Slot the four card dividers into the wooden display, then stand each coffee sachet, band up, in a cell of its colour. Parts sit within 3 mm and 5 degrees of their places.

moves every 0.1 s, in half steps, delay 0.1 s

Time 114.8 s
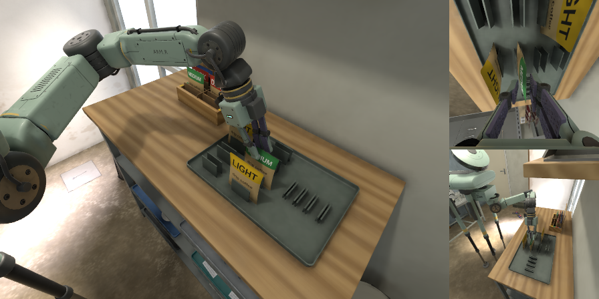C545 R523593343538592486568483571021e418557387

hold
R500500500
R500500500500500500487
hold
hold
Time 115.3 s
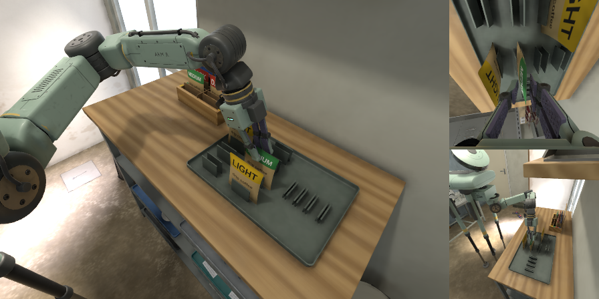C545 R523594343538591486568483571021e419557387

hold
hold
hold
hold
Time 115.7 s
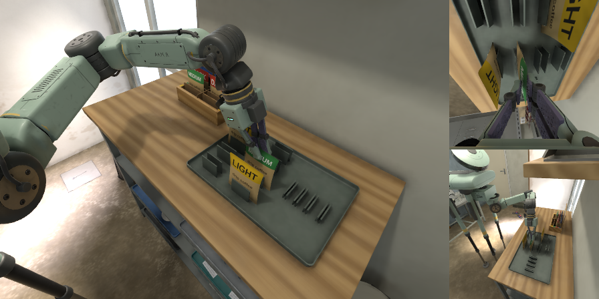C545 R523594343538591486568483571009e419557387

hold
R500484500e497484498
R500462500
R500434500
R500416500
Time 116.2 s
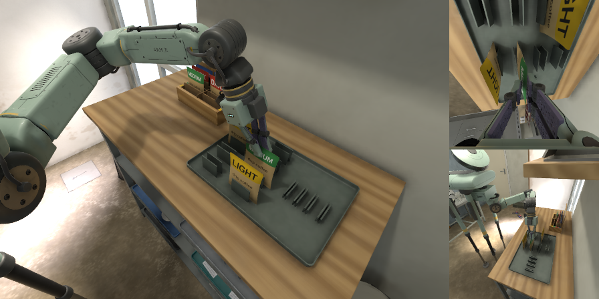C545 R523590343538591486568483571009e419555386

R500402500e507452488
R500398504e507448485
R493400519e501456487
R484414540e489470491
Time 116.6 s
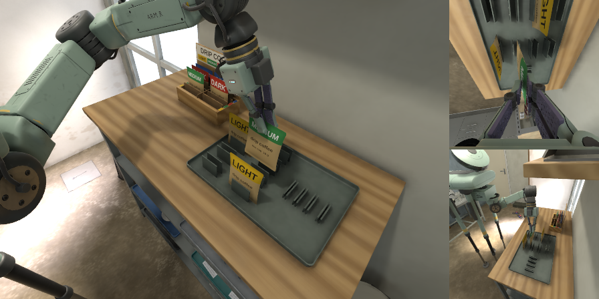C545 R523571343538591486568483571009e421545384

R473438566e472486499
R465462585e459502505
R461486596501500498500e454516509
R461504596e456524510
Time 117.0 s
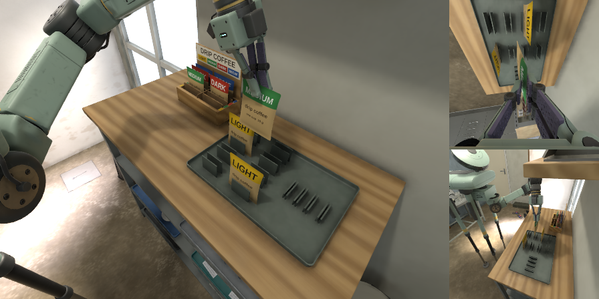C545 R517556356538591486568483571009e416542383

R460512598e456528510
R461514596e464526508
R460516598e465526506
R462516594e472520503
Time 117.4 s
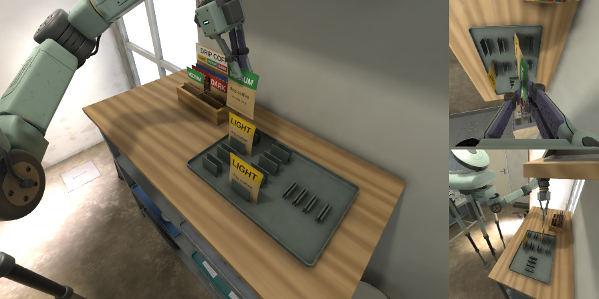C545 R509558377539591486568482571009e407547385

R462516594e473516502
R460516593502502501500e480514502
R458516596e485514502
R462518594e487516501
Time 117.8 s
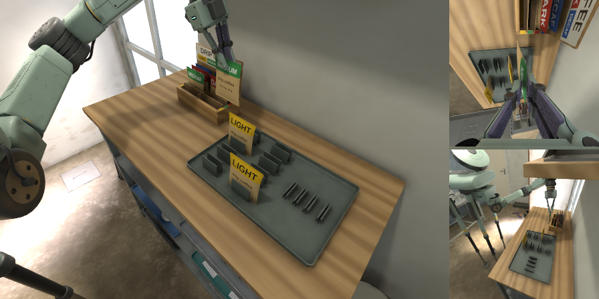C545 R500561397538591485569482570009e401551386

R463524592503500499500e493512503
R468530584e496514502
R477538566e496518502
R486542545e493520503
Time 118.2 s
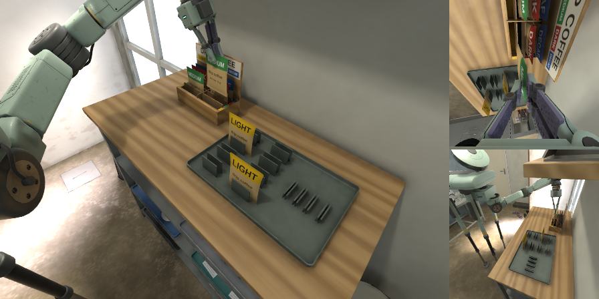C545 R492566416539591486569481570009e400555386

R494536525
R499524509
R502512501
hold
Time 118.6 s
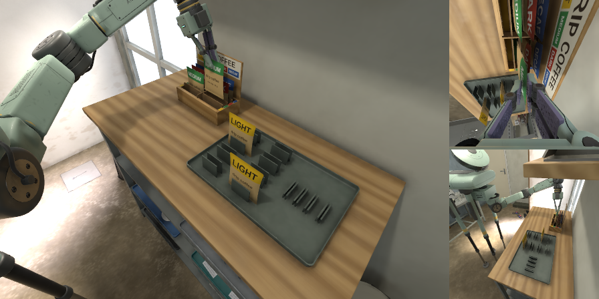C545 R490574423539591486569481570009e399558387

hold
hold
hold
R502518501
R502536501501500498500
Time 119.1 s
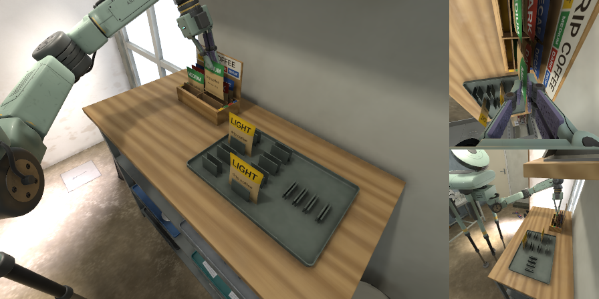C545 R490574423539591487569481570009e399559387

R502550501
R499554502501500498500e481530500
R500554500
R500546500
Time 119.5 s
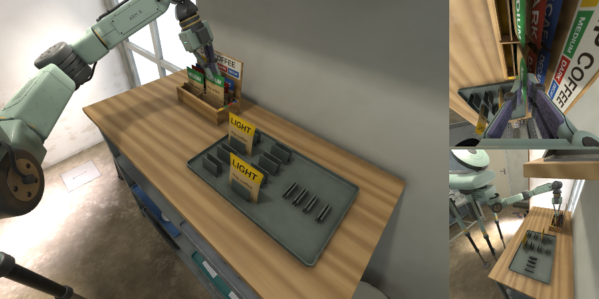C545 R491585423540591487569480569009e396565387

R500534500
R500520500
R500510500
R500504500500500500504
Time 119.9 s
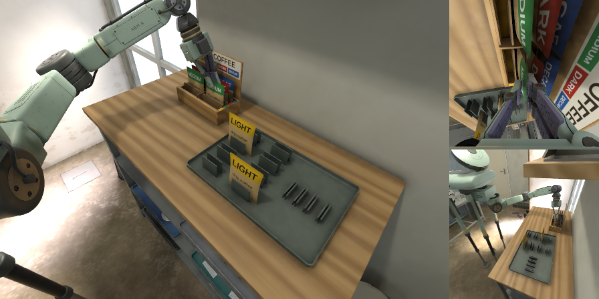C545 R491592423540591487569480569009e395569387

hold
R499498502
R498482499
R496462495
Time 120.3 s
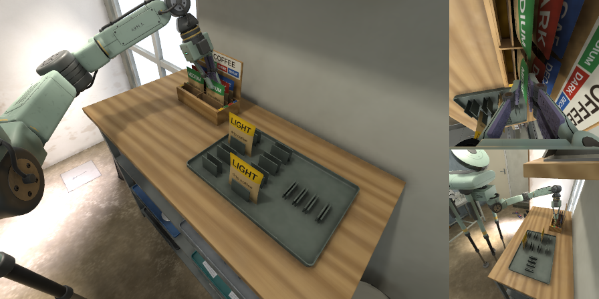C545 R491592423540591487569480569013e395570387

R495438492e503462499
R496424483500500500509e502452497
R510440454501498503500
R526470424501498506500
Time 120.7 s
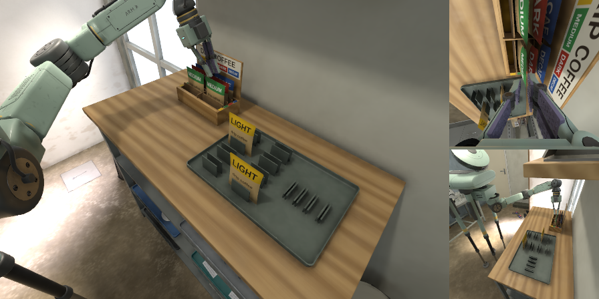C545 R490578420540591487569480570014e395563387

R537496408503498507500
R540510407504498505500e507490500
R540516407504498505500
R539514409501498506500
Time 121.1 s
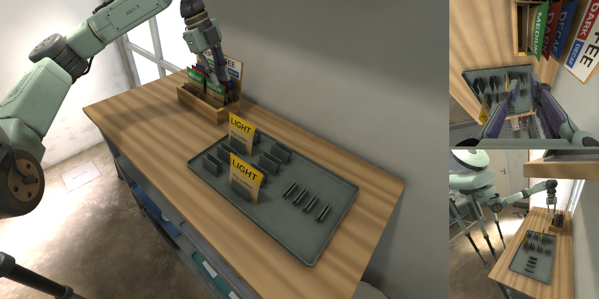C545 R498578401536593491568480570022e396560387

R539516409501498506500
R535514415501498506500e528486501
R530512427502500504500e526484500
R526508441502500504500e526488500
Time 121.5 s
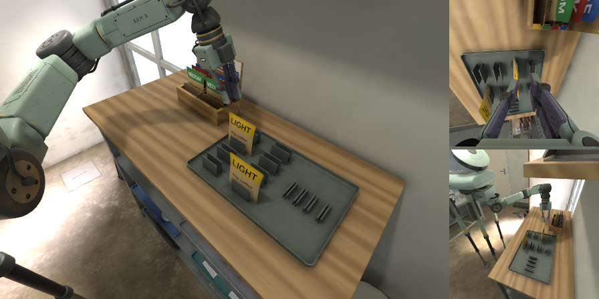C545 R506581382532595493568482571022e402558387

R517506461e519496500
R511504476e510494499
R503502488e503496499
R499500497500500500500e500500500
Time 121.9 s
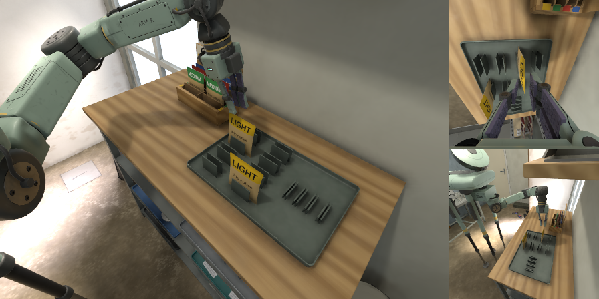C545 R509582374531595494568482571022e406555387

hold
hold
hold
R506516499
R510534499
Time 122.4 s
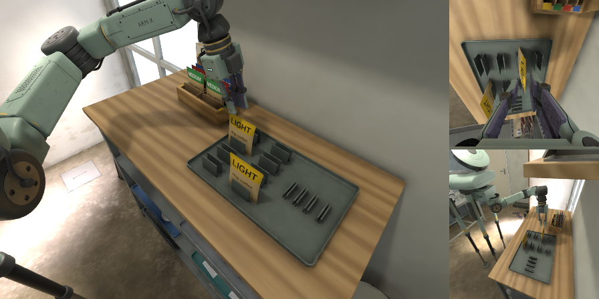C545 R509582374531595494568482571022e406555387

R515546498
R515548498
R512538496
R508526498
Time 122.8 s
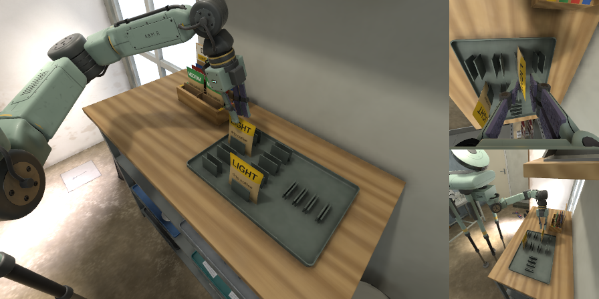C545 R512591374531595494568483571022e407560388

R504512498
hold
hold
R499500502500500500487
